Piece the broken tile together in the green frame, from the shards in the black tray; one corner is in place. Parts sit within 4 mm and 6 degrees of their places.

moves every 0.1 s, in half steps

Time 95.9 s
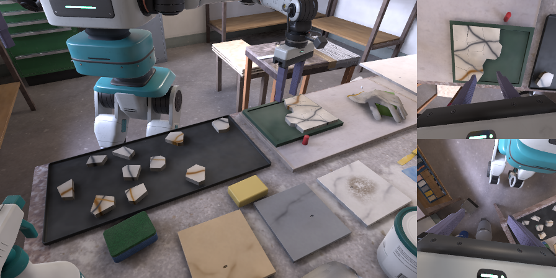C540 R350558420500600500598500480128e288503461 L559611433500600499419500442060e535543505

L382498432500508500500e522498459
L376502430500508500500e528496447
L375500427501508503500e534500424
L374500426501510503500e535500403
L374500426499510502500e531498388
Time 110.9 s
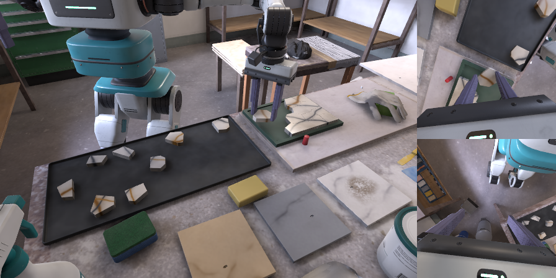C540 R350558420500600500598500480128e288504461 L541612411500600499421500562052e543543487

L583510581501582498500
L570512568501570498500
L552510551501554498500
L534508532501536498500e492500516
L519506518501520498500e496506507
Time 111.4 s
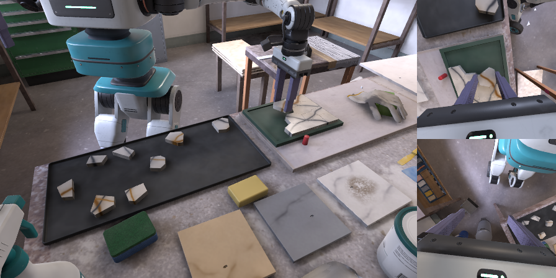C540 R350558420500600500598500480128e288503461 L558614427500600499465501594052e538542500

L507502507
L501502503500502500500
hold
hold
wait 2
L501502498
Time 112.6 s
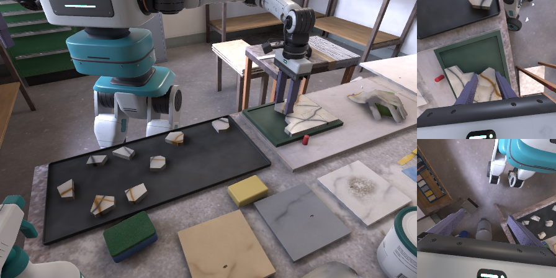C540 R350558420500600500598500480128e287503461 L559617428500600499471500596052e538543500

L504508501
L503508499
L503506499500500500510
L500502500500500500506
L500500500
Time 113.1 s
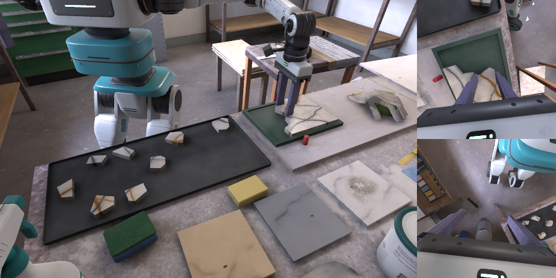C540 R350558420500600500598500480128e287503461 L560619428500600500471500596058e538543500

hold
hold
hold
hold
hold
L500486500
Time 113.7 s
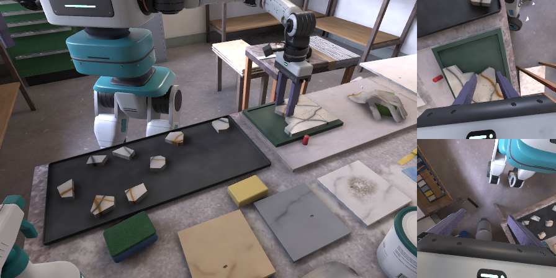C540 R350558420500600500598500480128e287503461 L560619428500600500471500596058e538543500

L498472499
L491468499500496500500
L478470493500488500493e500502500
L449476483500472500500e503504492
L418484472500454500487e506498487
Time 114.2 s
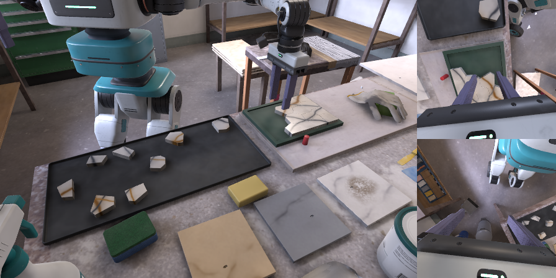C540 R350558420500600500598500480128e288503461 L552611425500600500456501590053e538542500

L393492463500440500500e511500476
L379498458500432500500e517504463
L376500456499430502500e521502442
L373502457501428503500e526502428
L373500457501428503500e526498409
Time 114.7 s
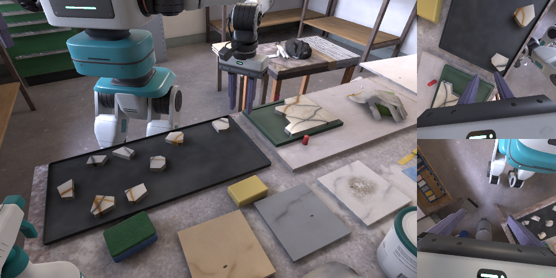C540 R350558420500600500598500480128e288503461 L519610414501600500411501546045e543542487

L373500457499428502500e523494396
L373502457499428502500e515492376
L374500455499428502500e503492361
L374500455499426502500
L373502457499426502500
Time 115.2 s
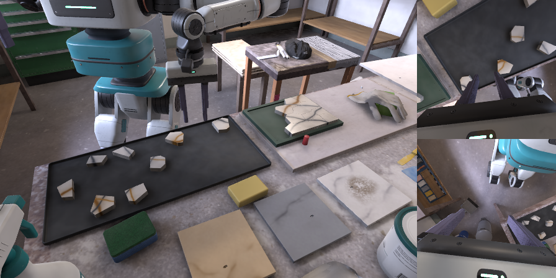C540 R350558420500600500598500480128e288503461 L484611403501600500402501481045e545540451

L371502456499428502500
L373502457499428502500
L374506455498428503500e418492367
L376512456498430503500e406492381
L387520461499436502500
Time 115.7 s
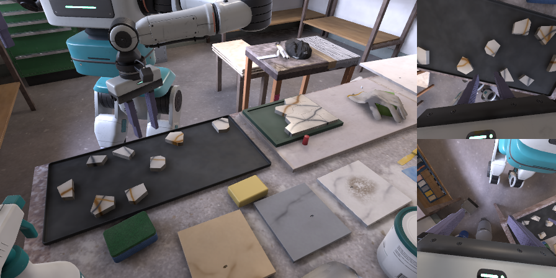C540 R350558420500600500598500480128e288503461 L453612392501600500430501429045e525538411

L401524465499442502500
L423524471499454502500
L447522479499468502500
L469516489499482502500
L484510495499492502500
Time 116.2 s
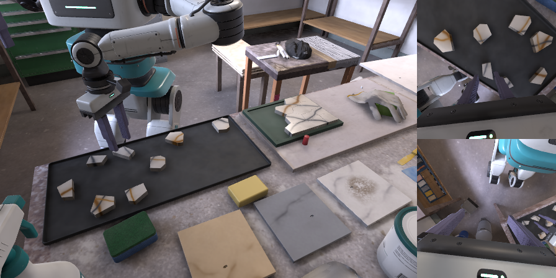C540 R350558420500600500598500480128e288503461 L434618386501600501461501408045e507541398

L495504497
hold
hold
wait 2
L500510500
L501520498
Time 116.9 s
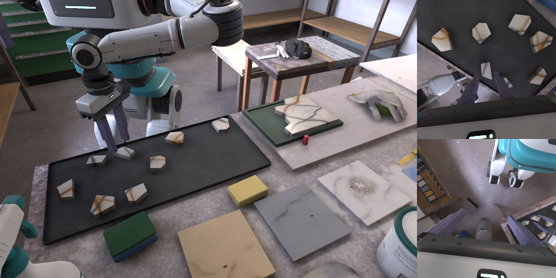C540 R350558420500600500598500480128e288503461 L433619386500600500462500408045e507541398

L502524501
L500522500
L500516500
L500510500498498499500
hold
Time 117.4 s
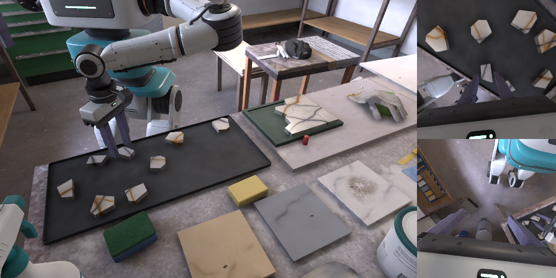C540 R350558420500600500598500480128e288503461 L434624386500600500462500408045e506544397

L500502500500500500500
hold
L501500498500500500483
hold
hold
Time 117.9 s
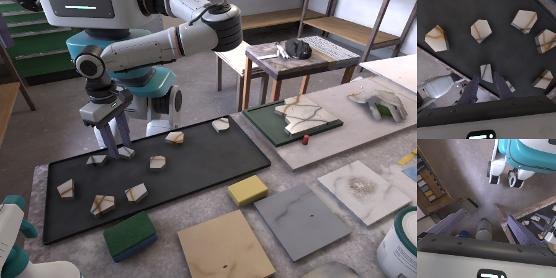C540 R350558420500600500598500480128e288503461 L434625386501600500462500408035e506544397

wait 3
L500500500500500500495
hold
hold
L500478500
L502458501e506474502
L509448504500504500500
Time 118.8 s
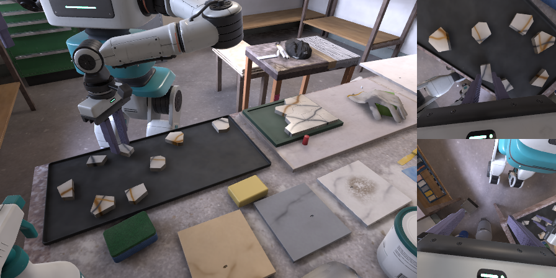C540 R350558420500600500598500480128e288503461 L434620385500600500462500407032e507541398

L522450510500512500500
L553462518500528500500
L586476530500544500500
L612488541500556500500
L625496547501564498500
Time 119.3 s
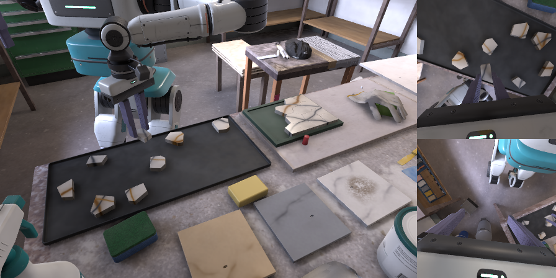C540 R350558420500600500598500480128e288503461 L452611392499600499435499424032e525538411

L629500547501568498500
L630500550501568498500
L631500553501568498500
L631500553501568498500
Re499500502 L629500554499568497500e521514667
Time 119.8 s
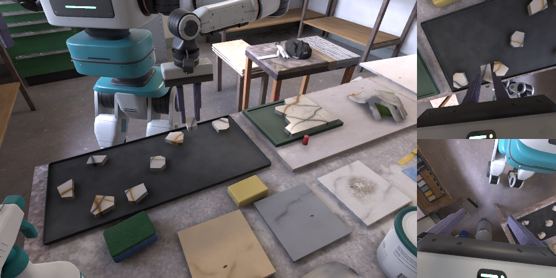C540 R350558420500600500598500480128e288503461 L487611405499600499403499478032e545540454

L628500556501568496500e500520660
L627502555501570498500
L628502556501570498500
L628500556501568498500
L627500558501568498500e463500596
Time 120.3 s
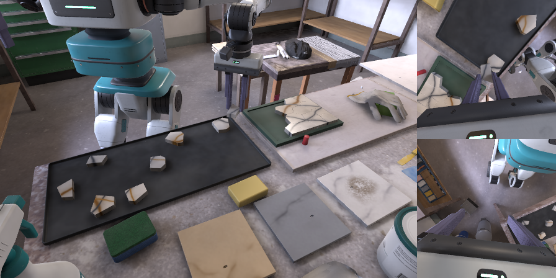C540 R350558420500600500598500480128e288503461 L518611419499600499406499535032e541542494

L626504559499568497500e463502574
L623506560499566497500e469498554
L612508555502562497500e479496536
L598512548502554497500e485498526
L578512537499542497500
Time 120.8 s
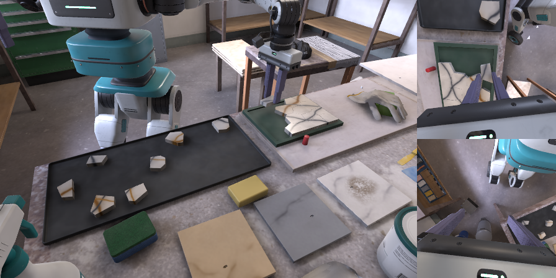C540 R350558420500600500598500480128e288504461 L553613436499600500447500585032e533542508

L554510526499532497500
L531506515501518498500
L514504507501508498500
L506502502500504500500
hold
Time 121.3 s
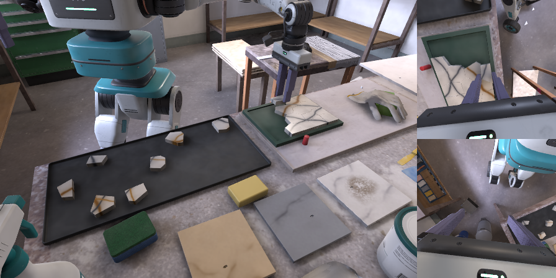C540 R350558420500600500598500480128e288504461 L561615440500600500461500592032e532541509

hold
hold
L498500499
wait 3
L500502500
L500506500
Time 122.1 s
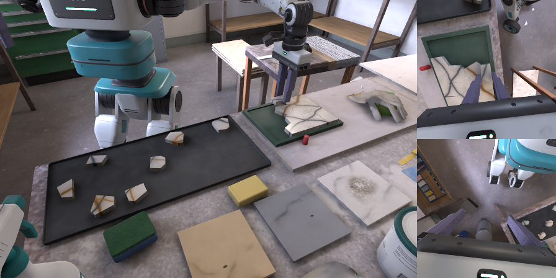C540 R350558420500600500598500480128e288504461 L561615440500600500461500592032e532541509

L498508499500498500500
L498510499
L500510500
L502510501
L503508499
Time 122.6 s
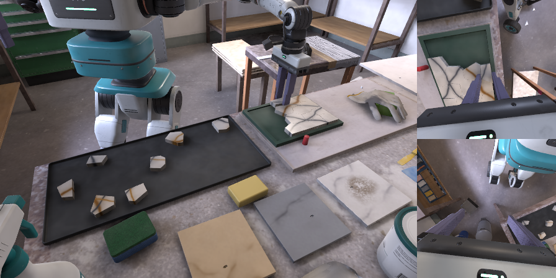C540 R350558420500600500598500480128e288504461 L561618440500600500460500592032e533542509

L501506498
L500504500500500500510
L500502500500500500506
L500500500
hold
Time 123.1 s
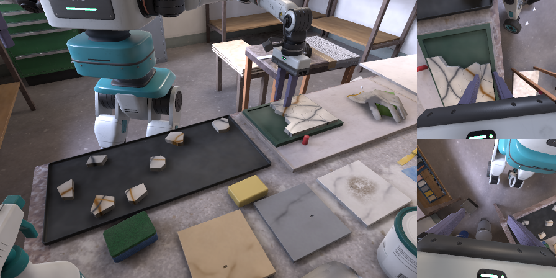C540 R349558420500600500598500480128e288504461 L561619439500600500460500592042e533542509

hold
hold
hold
hold
L500486500
L498472499
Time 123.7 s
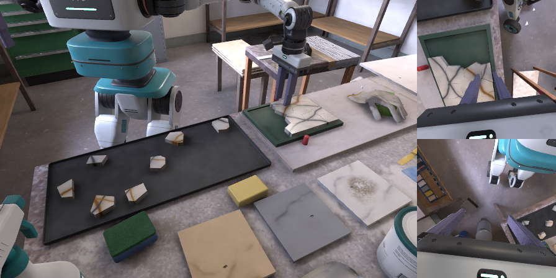C540 R350558420500600500598500480128e288504461 L561617439500600500460500592038e533542509

L492468494500504500500
L481470485500508500511e503498495
L456476461500516500500e514500483
L431484438500526500520e523498465
L410494422500536500500e532498444
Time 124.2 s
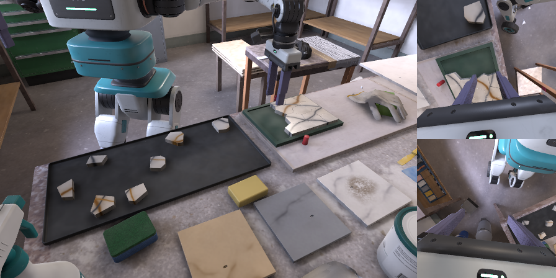C540 R350558420500600500598500480128e288504461 L549610429500600500475500597058e535540505

L398498411500540500500e539502427
L393500408500542500500e540502407
L391500407500542500500e537502393
L391502407499540502500e532500379
L394500406499540502503e521502370
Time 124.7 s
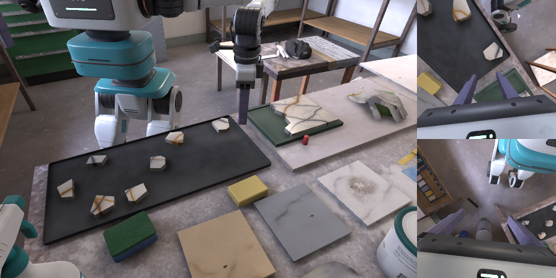C540 R350558420500600500598500480128e288504461 L520611404501600500514500599058e545540478

L393500408501542503500
L391500407499542502500
L393500405499542502500
L393500405499542502500
L391502407499542502500
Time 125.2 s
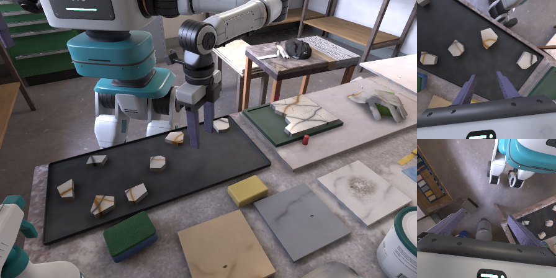C540 R350558420500600500598500480128e288504461 L493611381500600501548499588061e541541438

L391502407497542501500e438498373
L394506406497542501500e425496381
L396512407497540501500e418500395
L405520416499536502500e415506410
L417526426499532502500
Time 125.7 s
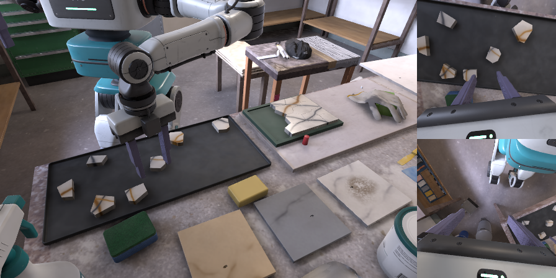C540 R349558420500600500598500480128e288504461 L462614355500600501579499561061e520541407

L436526441497526501500
L457522457497518501500
L476516475497510501500
L489510488497506501500
hold
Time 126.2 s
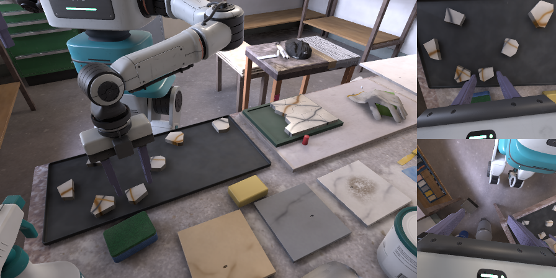C540 R350558420500600500598500480128e288504461 L453619347500600500587500550061e508544398

L501502498
hold
hold
hold
L500508500
L500518500
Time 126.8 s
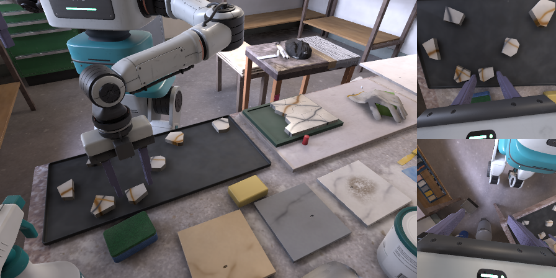C540 R350558420500600500598500480128e288504461 L453620347500600500586500550061e508544398

L502522501
L500520500
L500516500
L500510500
L500504500
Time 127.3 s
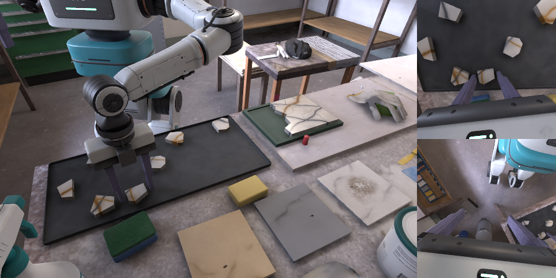C540 R350558420500600500598500480128e288504461 L453624347500600500586500550061e507546398

L500502500
L500500500500500500482
L500500500
hold
hold
hold
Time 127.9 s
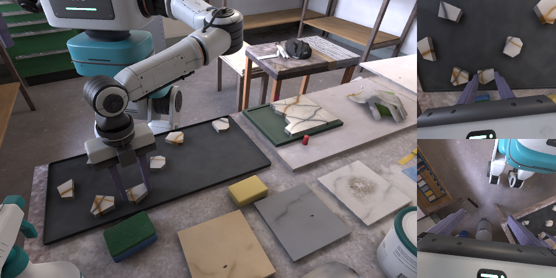C540 R350558420500600500598500480128e288504461 L453624347500600500586500550047e507546398

hold
L500500500500500500495
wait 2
L500478500
L502458501500498500500
L508448503500492500500
L518450509500484500500
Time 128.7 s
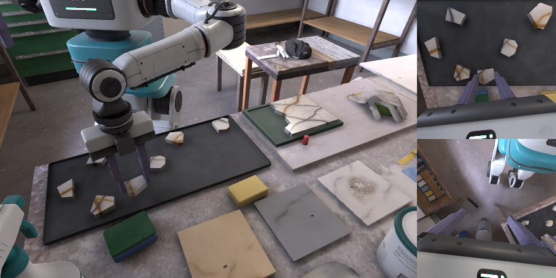C540 R349558420500600500598500480128e288504461 L454616347500600500584500554047e509543399

L544460524502462501500
L571474537502436501500
L593488547500418500500
L605496555500408500500
L610500558502402501500
